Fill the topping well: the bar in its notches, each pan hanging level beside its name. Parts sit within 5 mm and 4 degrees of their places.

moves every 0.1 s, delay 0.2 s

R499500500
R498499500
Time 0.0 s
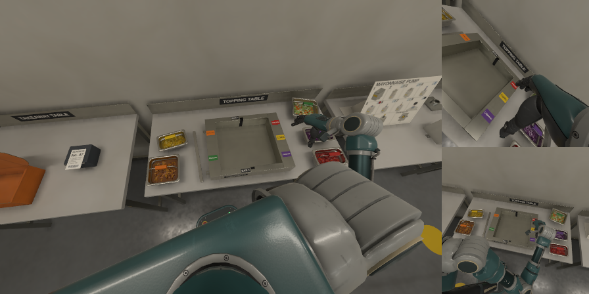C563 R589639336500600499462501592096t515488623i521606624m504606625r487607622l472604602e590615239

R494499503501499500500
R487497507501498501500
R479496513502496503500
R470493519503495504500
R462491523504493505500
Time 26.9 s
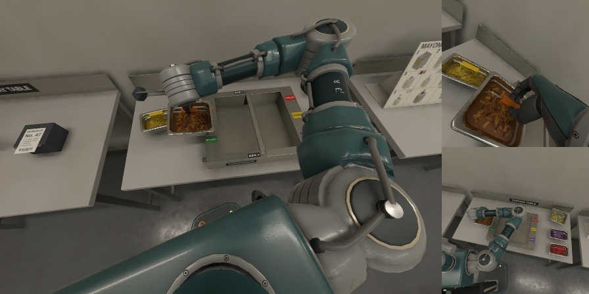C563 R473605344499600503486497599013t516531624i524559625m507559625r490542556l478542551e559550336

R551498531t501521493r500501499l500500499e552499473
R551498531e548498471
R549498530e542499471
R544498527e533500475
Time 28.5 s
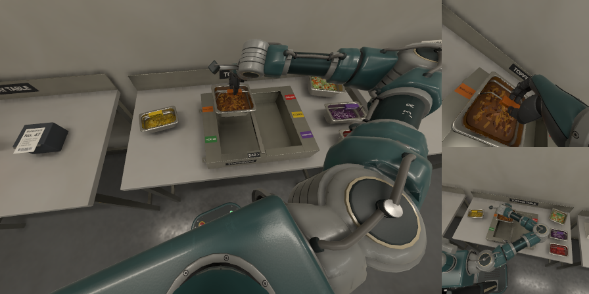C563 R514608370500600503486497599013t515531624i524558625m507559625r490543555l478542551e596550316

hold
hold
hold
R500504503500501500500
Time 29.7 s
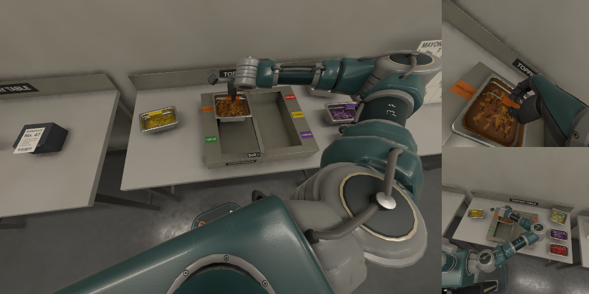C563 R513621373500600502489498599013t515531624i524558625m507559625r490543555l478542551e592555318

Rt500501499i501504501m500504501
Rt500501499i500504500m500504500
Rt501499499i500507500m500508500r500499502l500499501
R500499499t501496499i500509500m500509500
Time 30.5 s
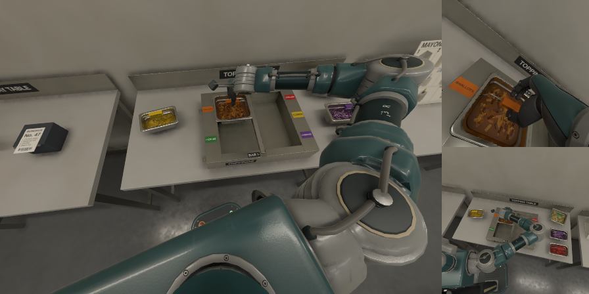C563 R513627374499600503489497599032t515522624i524569625m506569625r490542558l478541552e591557319

R488473496500499500500r500498503l501499502
R473471493500498500500r500500502l501500502
R457477491500497500500
R446490489500496499500e461499526
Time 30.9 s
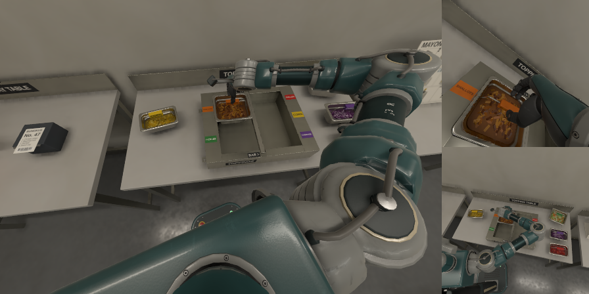C563 R511621373499600503489497599033t515523624i524570625m507570625r490540565l478539558e591554319

R441500489500496499500e455501527
R440504488500496500500e453505524
R440504487500496501500e451505521
R441504487500495500500
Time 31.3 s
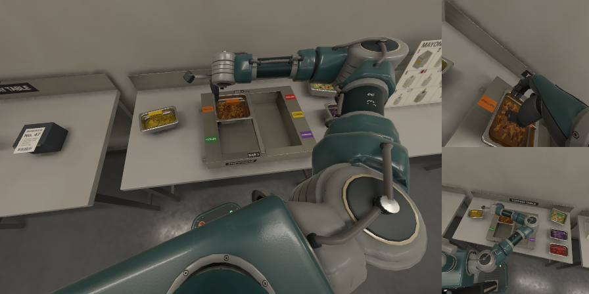C563 R492616370500600503484497599032t515523624i524570625m507570625r490541566l479539560e577554329

R441504487501495500500
R440503488501495500500
R440504488500496500500e445504508
R440504488500496500500
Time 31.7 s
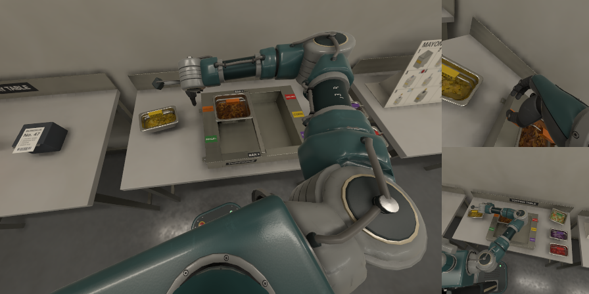C563 R468617365500600503478497597032t515523624i524570625m507570625r490541566l479539560e557555336

R441503487500496501500
R441504487500495501500
R448503489500496500500e451505494
R458502491501497500500e460502493
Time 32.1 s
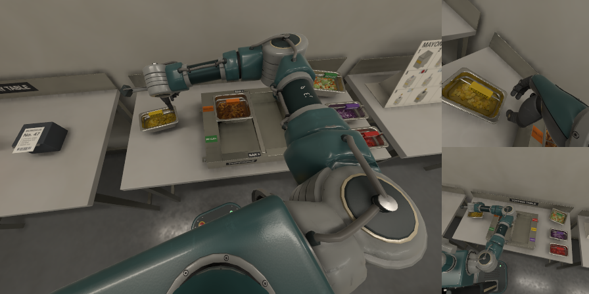C563 R444619360499600502472498596032t515523624i524570625m507570625r490541566l479539560e535558338

R474501494e476500495
R489501496
hold
hold
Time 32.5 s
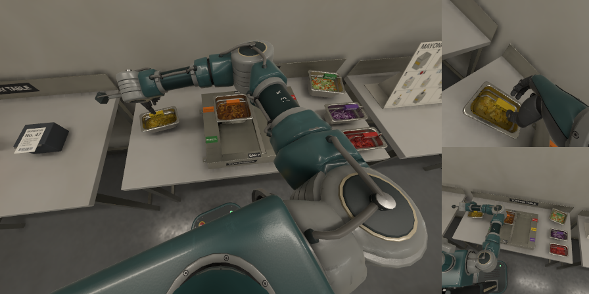C563 R428621357500600503468497595032t515523624i524570625m507570625r490541566l479539560e520560336

R500499499500499500500
R499500499
hold
hold
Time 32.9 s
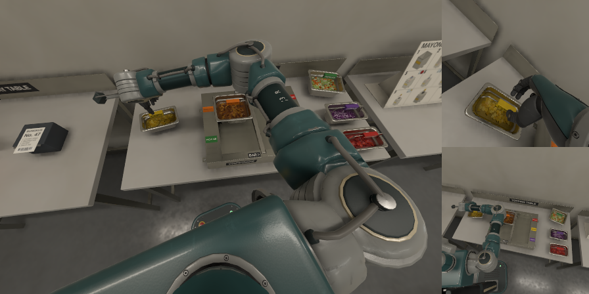C563 R427621357499600503468497595032t515523624i524570625m507570625r490541566l479539560e519560335

hold
R500510499
R500520500500501500500t500501501i500498501m500497500
R500527500t500504501i500496501m500495500
R500523500i500494500m500495500
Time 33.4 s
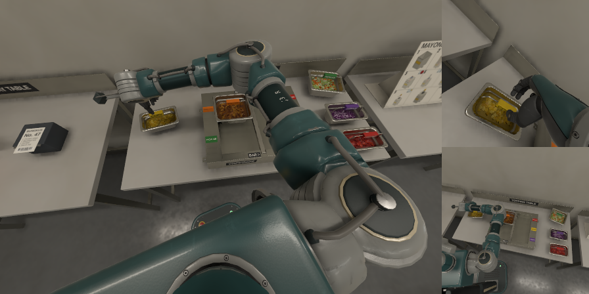C563 R427622357499600503467497594032t515523624i524570625m507570625r490541566l479539560e519560335

R500515498t500506500i500492500m500494500
R500505498t500506500i500493500m500494500
Rt499506500i500493500m500494500
R500500499t499506499i499497499m500494499
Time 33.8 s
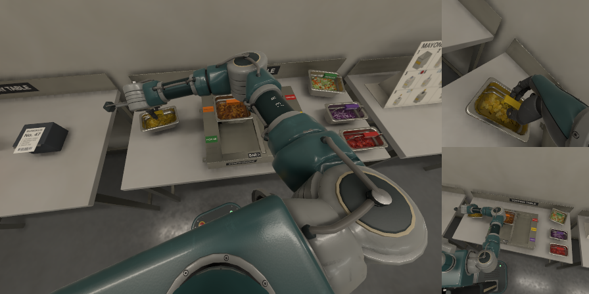C563 R427631357499600502468498595022t516527625i524564626m506564626r490541566l479539560e518566334

Rt500505498i499495498m500497498
Rt501514495i498491497m499494497r500500498l500500498
Rt502522492i498488496m499491495r500500497
Rt503524491i498487495m499490495l501500497
Rr500500497
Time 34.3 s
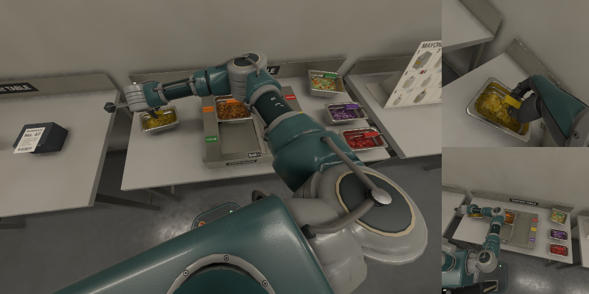C563 R427631357499600502468497595014t515531624i524559626m506560625r490541565l479539559e518566334

Rt503523492r500500497l501500498
Rr500500497l500500498
R499494499
R499485499r500500497l500500498
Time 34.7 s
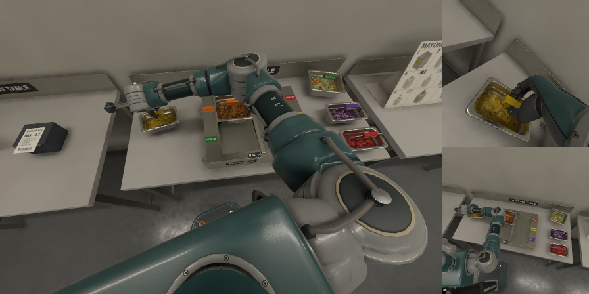C563 R427632357499600502468497595013t515532624i525559626m506559625r490540562l479539556e518566334

R500470499e503484503
R503456498r500501497l500501498e506474505
R509445498e511470506
R518443498e518472506
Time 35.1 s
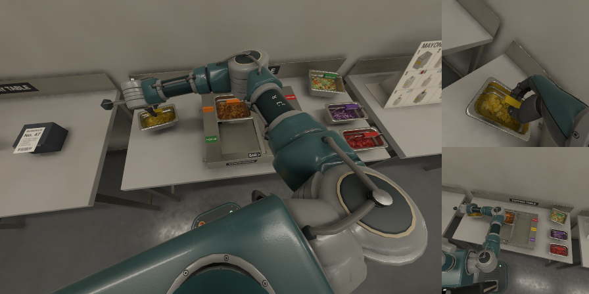C563 R427627357499600502468498595013t515531624i525559626m506559625r491540558l479539553e519563335

R529447499500501500500r499501499l500501499e529472507
R541457499500502500500
R550469498500503500500
R556478498
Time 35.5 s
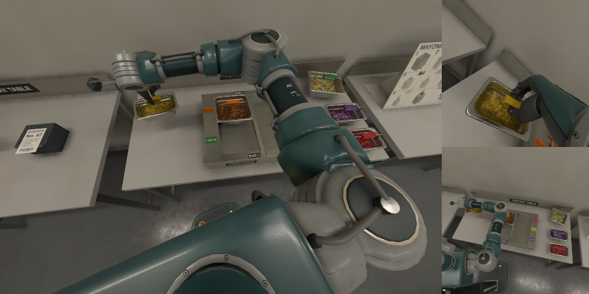C563 R434606357499600503468497595013t515531624i525558626m506559625r490541557l479541552e527552337

R559489498500502499500e555494497
R560496498500503499500e557497492
R559499498e557498489
R559501497499502499500e558502484
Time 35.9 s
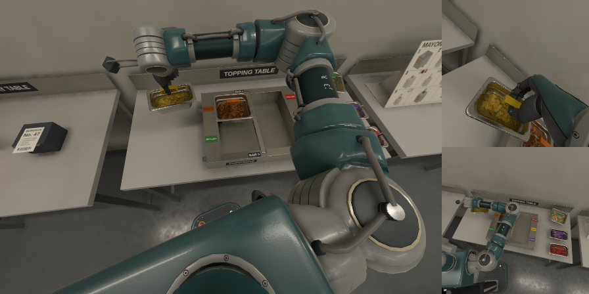C563 R455596357499600503471497596013t515531624i525558626m506559625r490542556l478541551e547547338

R559497498499503500500e557501480
R560501498e559503474
R560497499500503500500e556501470
R560500498500503499500e556502465
